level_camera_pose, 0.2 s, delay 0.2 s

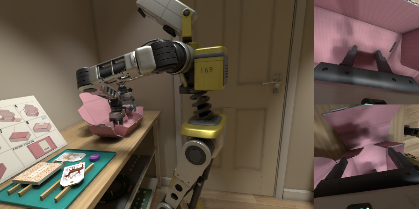R -224 246 1036, 13 99 -4, 96 -13 -25, 110. L -246 326 871, 0 100 0, -23 0 -97, 50. Base. Camera 1141, -1 20 98, 100 6 0
R444562509513599496596487475110 L439582468500600500477500403050 B500500500

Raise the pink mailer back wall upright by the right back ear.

R449566509513599497597487478110 L438586467501600500477500403050
